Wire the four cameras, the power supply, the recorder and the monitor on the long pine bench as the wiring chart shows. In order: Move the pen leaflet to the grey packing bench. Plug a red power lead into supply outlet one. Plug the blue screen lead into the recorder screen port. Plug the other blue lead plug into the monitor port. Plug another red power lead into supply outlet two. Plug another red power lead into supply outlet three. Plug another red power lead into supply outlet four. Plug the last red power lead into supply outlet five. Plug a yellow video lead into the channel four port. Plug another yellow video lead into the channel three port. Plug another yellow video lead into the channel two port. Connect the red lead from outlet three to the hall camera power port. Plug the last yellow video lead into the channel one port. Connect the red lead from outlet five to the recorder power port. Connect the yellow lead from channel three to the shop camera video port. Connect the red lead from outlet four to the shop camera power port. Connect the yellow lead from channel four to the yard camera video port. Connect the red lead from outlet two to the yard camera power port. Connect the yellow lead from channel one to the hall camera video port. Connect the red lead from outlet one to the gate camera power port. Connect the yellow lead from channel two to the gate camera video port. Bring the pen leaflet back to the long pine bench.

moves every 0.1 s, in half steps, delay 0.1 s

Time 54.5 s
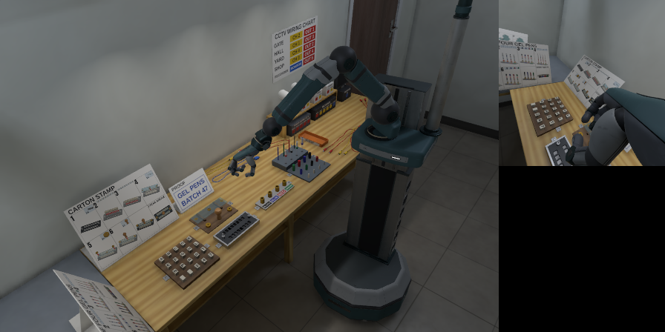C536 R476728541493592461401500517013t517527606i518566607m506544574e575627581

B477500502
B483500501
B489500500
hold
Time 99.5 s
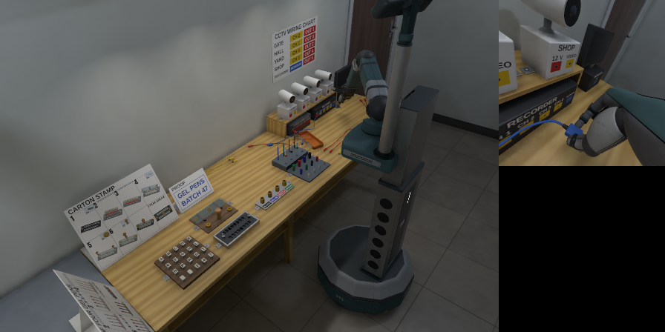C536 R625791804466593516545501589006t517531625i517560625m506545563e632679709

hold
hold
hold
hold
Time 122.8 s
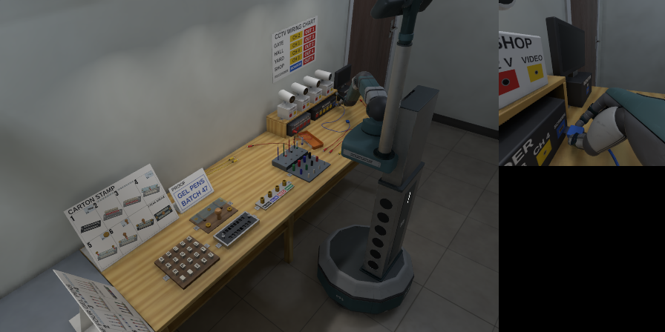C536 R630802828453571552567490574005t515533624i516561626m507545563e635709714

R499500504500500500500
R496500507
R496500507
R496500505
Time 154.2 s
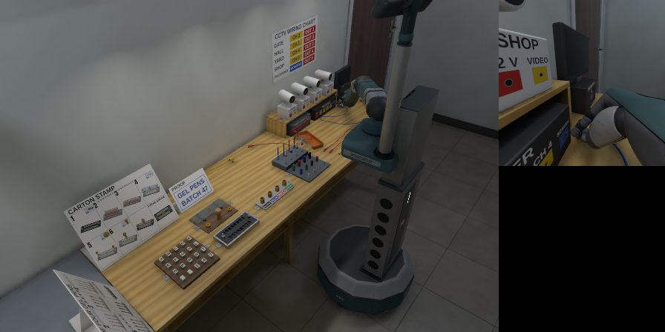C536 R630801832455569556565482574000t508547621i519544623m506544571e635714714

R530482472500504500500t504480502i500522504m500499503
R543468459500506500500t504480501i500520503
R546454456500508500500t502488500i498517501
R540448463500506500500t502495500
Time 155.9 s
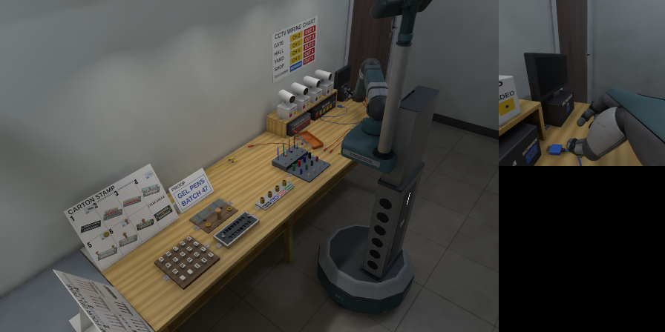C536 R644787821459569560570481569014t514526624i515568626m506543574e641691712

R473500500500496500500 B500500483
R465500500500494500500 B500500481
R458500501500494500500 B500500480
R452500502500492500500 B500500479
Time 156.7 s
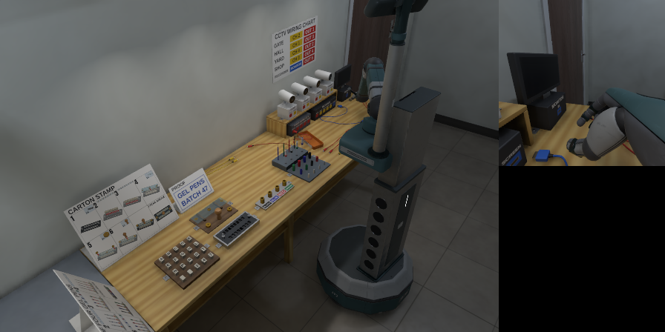C536 R651787821461569561572482567014t514526624i515568626m506543574e645690713

R439498502500490500500 B500500478
R441500501500490500500 B500500479
R443500502500492500500 B500500481
R445500503500492500500 B500500483
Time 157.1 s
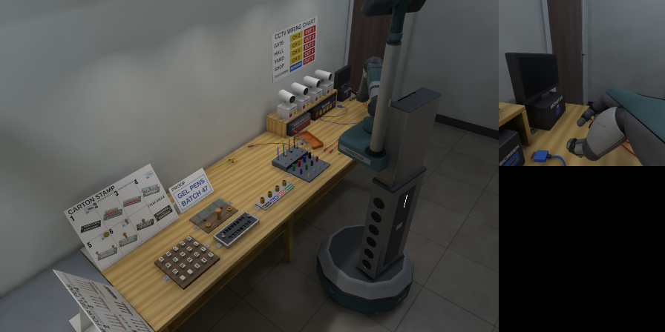C536 R651787821461569561572482567014t514526624i515568626m506543574e646690714

R447500502500492500500 B500500485
R452500501500492500500 B500500488
R458498502500494500500 B500500491
R466498501500496500500 B500500493
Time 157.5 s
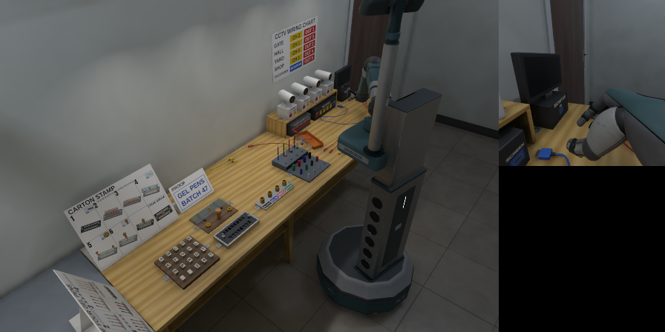C536 R649787821460569560571482568014t514526624i515568626m506543574e645689714

R472500500500496500500 B500500496
R478500501
R482500501500498500500
R488500501
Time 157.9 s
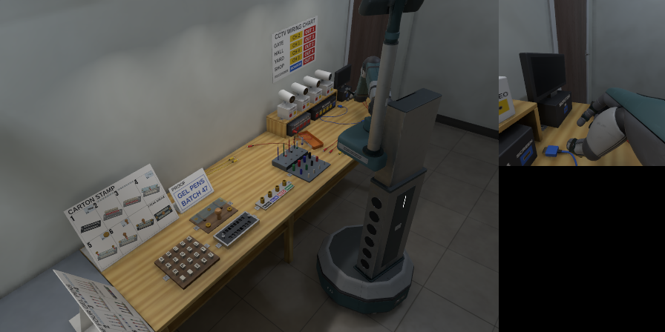C536 R646787821459569559570482569014t514526624i515568626m506543574e644689714

R492500500
R496500500500500500500
hold
hold
R490500499492496496500t501498500i500502500
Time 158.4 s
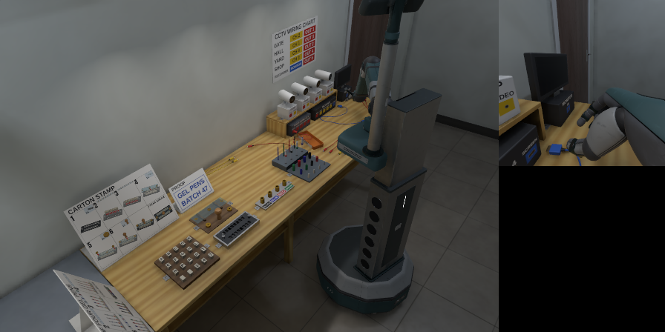C536 R644787821458569559569482570014t514526624i515568626m506543574e643689714

R478498501485490489500
R462498502473482482500
R448498503461476478500
R446496503461472478500
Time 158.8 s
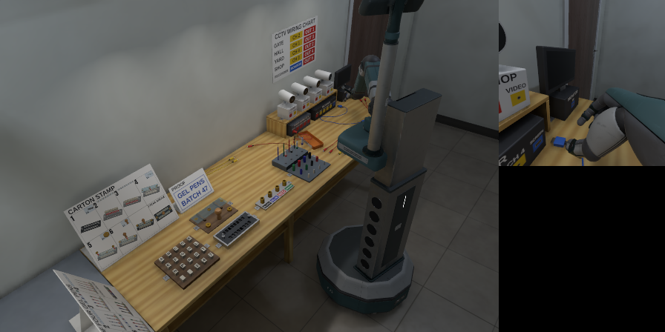C536 R638788820461581544560487579017t515525624i515569626m506543574e639685714

R452498501465474480500
R464498500475480486500
R478498501485488491500
R490500499492494496500
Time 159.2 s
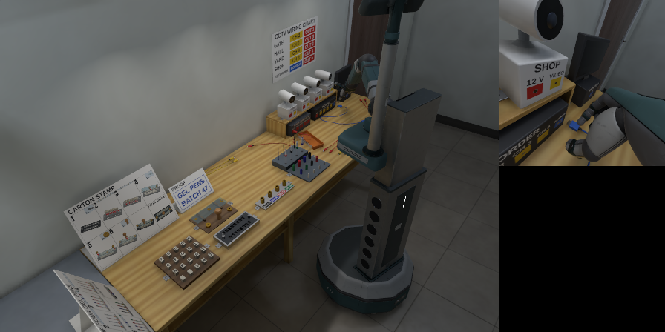C536 R630788820467592520546498589017t515524624i515569626m506543574e636686714

R496500500
hold
hold
B500500499
B500500490
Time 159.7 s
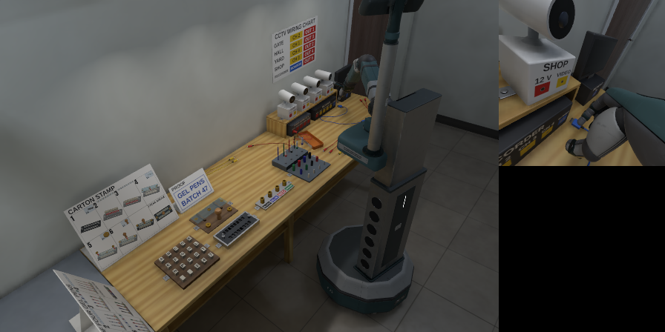C536 R628788820468593515543500590017t515524624i515569626m506543574e636686714

B500500473
R504500500 B500500455
B500500444
R502500500 B500500439
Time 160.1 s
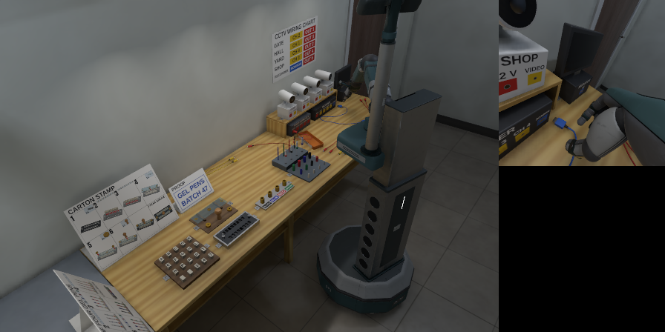C536 R648788820470593518552500585017t515524624i515569626m506543574e647686714

B500500440
B500500448
B500500463
B500500482
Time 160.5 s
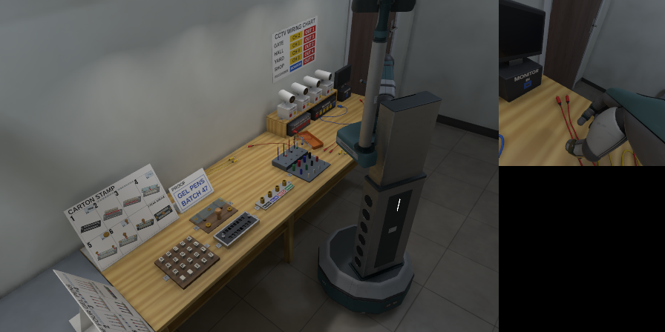C536 R679788817473593523564500576017t515524624i515569626m506543574e660686713

R498498500 B505500496
R496500501 B513500501
B517500501
B512500500
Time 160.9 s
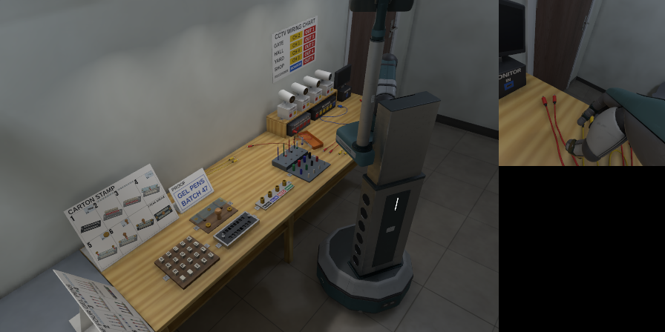C536 R684787818473593524567500574017t515524624i515569626m506543574e662686715

hold
hold
hold
hold
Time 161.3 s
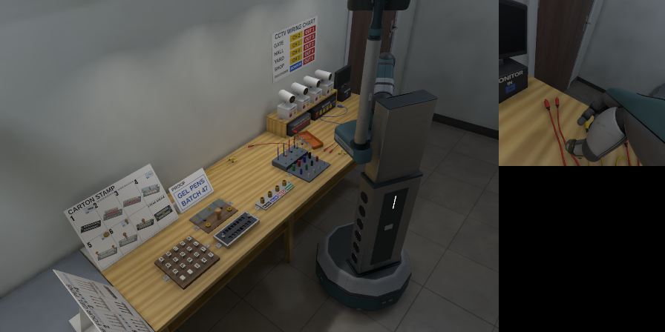C536 R683788821473593524567500574017t515524624i515569626m506543574e661686718

hold
hold
R484502503500498500500
R465504510500494500500
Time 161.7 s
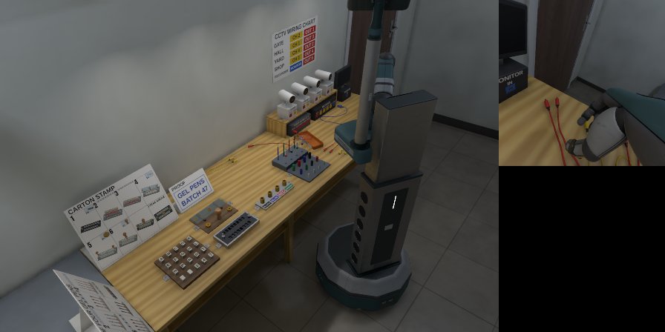C536 R683788821473593524567500574017t515524624i515569626m506543574e661686718

R438506518500490500500
R417508525500488500500
R404512530500484500500
R402512530500484500500
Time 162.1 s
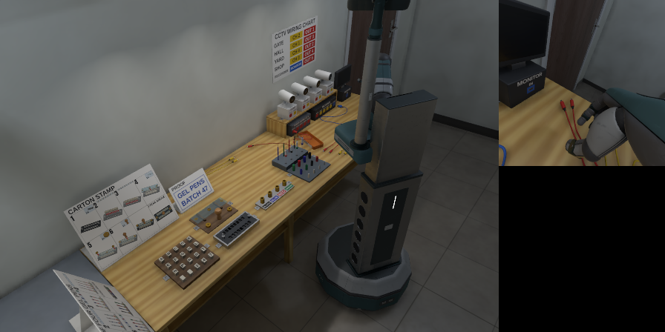C536 R671789825472593522562500579017t515524624i515569626m506543574e655688720

R408510527500486500500
R421508522500488500500
R444506515500492500500
R465504510
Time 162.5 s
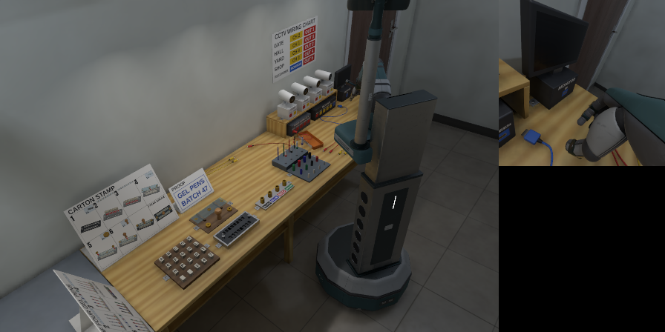C536 R652792830470594518553500585017t515524624i515569626m506543574e647693722

R482502504500498502500
hold
R498498500
hold
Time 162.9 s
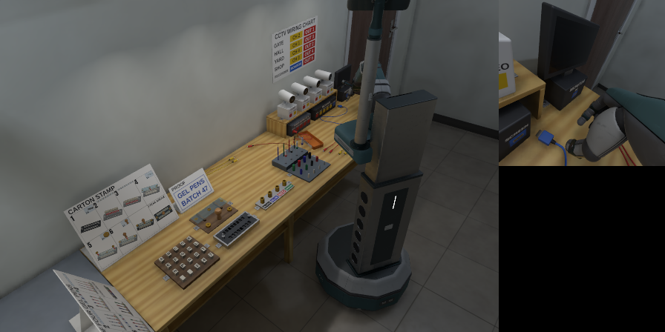C536 R647792831469593518551501586017t515524624i515569626m506543574e645694723

R498500502
R487508507502498500500
R474520514500496500500
R458542524500494500500
R447562528500492500500
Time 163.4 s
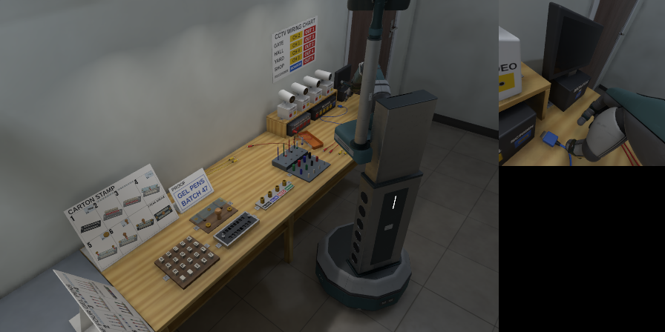C536 R644794833469593518550500587017t515524624i515569626m506543574e644698723

R459562519500494500500
R481548508
R493530504502498500500
R498518500
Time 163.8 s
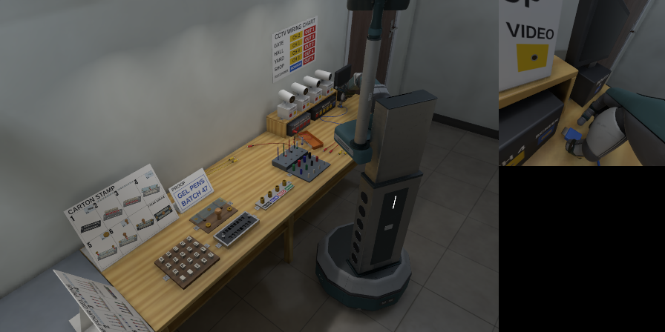C536 R636806837468593516546501589017t515524624i515569626m506543574e640716723

R500510500
R500504502
hold
hold
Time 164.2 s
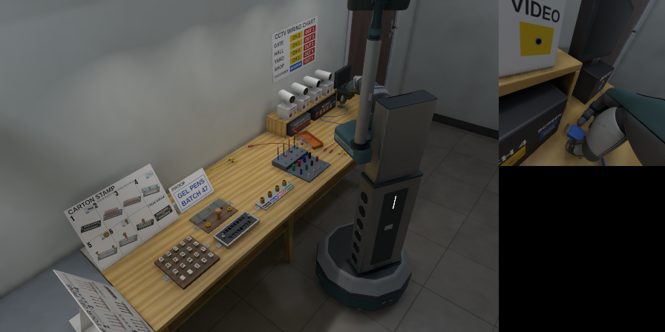C536 R636808837468593516546500589017t515524624i515569626m506543574e640720723

Rt500505500i500494500
hold
Ri500493499
Rt500504500i501492499
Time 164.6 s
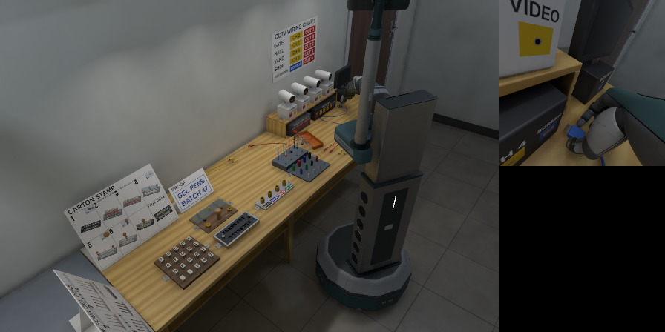C536 R636808837468593516546500589011t515528624i515565626m506543574e640720723

hold
Rt500499500i500499500
Rt500503499i500496499m500500499
Rt500507498i500492497m500500497
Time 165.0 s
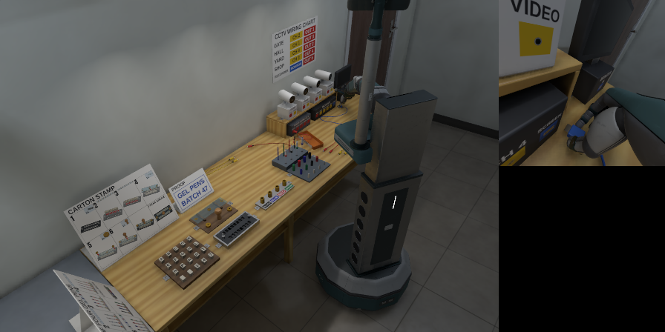C536 R636808837468593516546500589008t516529624i516562626m506543574e640720723

Rt500510498i501490497
Rm500500497
Rm500500497
Rt501510497i502491497m500500497
Rm500500497
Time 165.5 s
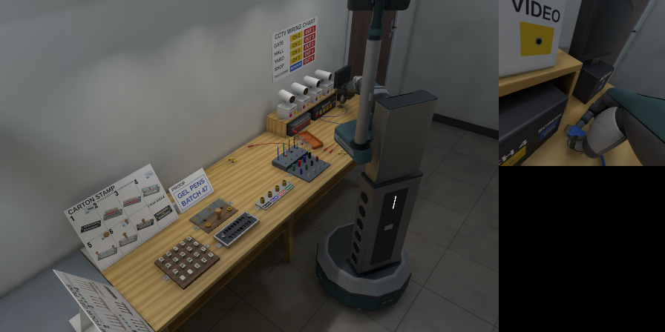C536 R636808837468593516546500589007t515530624i516560625m506544570e640720723

R502504498503504503500
R513504487509518514500m500500497
R525506476516532527500
R530506469521536532500i501490497m500500497
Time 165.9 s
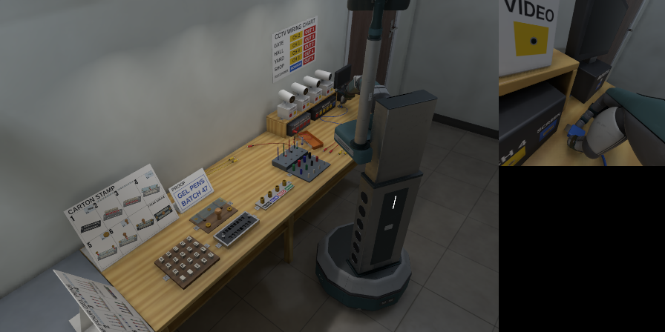C536 R637808836465591521551500586007t516531624i516561625m506544568e640716723

R529508467525534531500
R528508469525530527500m500501497
R525508472524524525500
R515508482523520521500
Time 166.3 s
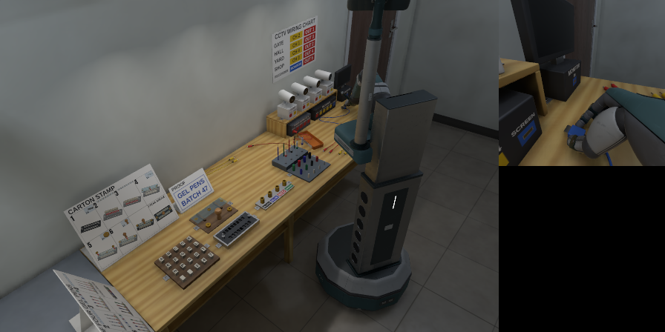C536 R642809831454576546570500571007t516531624i516561625m506544564e643707724

R507508492523516520500
R503508495520512518500
R501506496518510515500
R502504498512506508500
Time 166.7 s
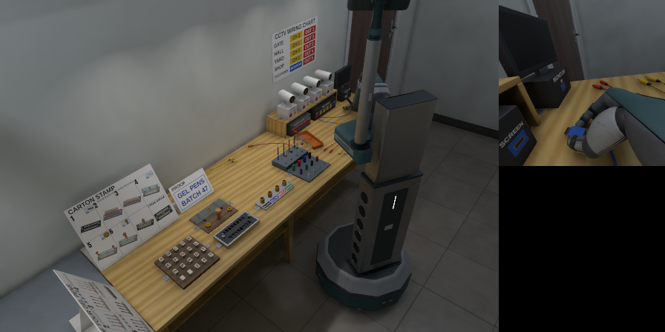C536 R644809829450558564579500562007t516531624i516560625m506545563e644711723

R502504500505502503500
hold
hold
Rt500518495i502483494m500500501
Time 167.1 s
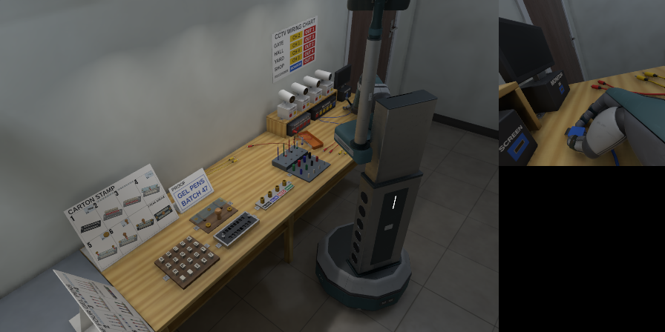C536 R644809829449554567580500560007t516531624i516560625m506545563e644712723

Rt502528489i505473487
Rt503531487i506470485
Rt503531487i506469485
Rm500500499
hold
R500500500
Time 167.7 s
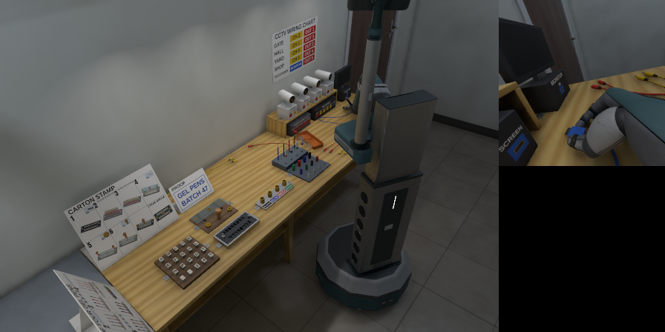C536 R644809829449554567580500560006t516531624i516560625m506545563e644712723

R500486498
R502466498
R504436489498500498500t502525490i504475489m500501500
R507422474493498495500t501518494i503482493m500501499
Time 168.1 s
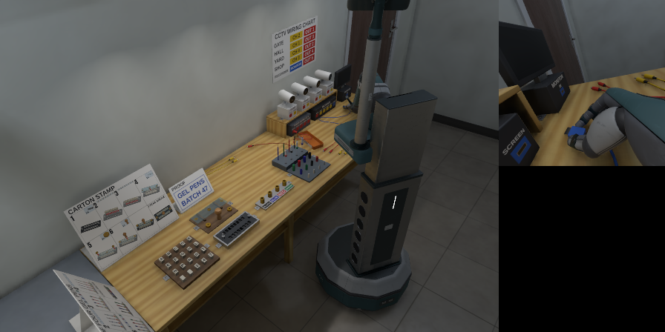C536 R644806829449554567580500560006t516531624i516560625m506545563e644708723

R510438451488496490500t501516495i502484494
R506472435483494487500t502519493i502481492
R484510463485492489500t502523492i503478491
R461534500490490494500t503526490i504475489m500500501
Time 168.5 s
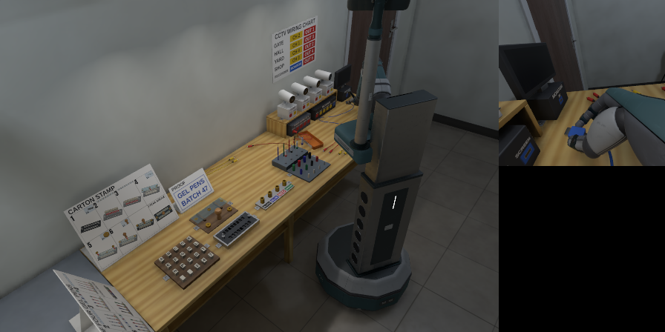C536 R646794818452563561578500562007t515531624i516560625m506546562e646689721

R463534516495492497500t503524491i504476489
R477520515498496498500t502517495i502483494m501500500
R490506508500498500500t502514496i502486495
hold
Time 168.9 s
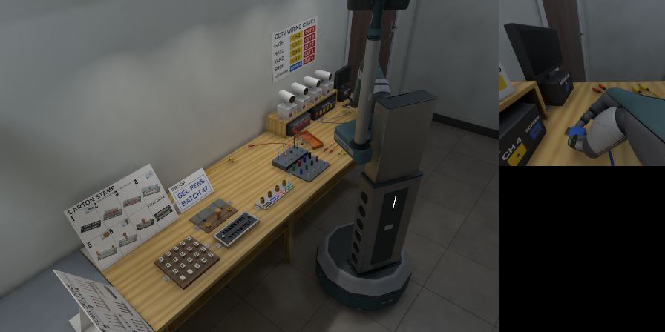C536 R640800820451567555575500566007t515531624i516560625m507545562e643693723

Rm499500500
hold
R498500500
R487504513502496498500
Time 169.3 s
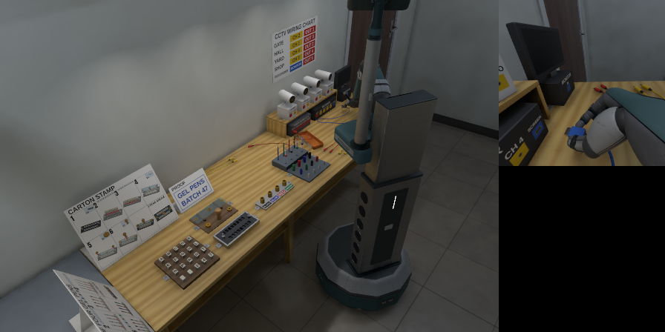C536 R639800820450567555575500567007t516531624i516560625m506545562e642694723

R473506526503494497500
R465506534505494497500
R463506535506492499500
R470502529504494499500t502517495i503484494m500500501
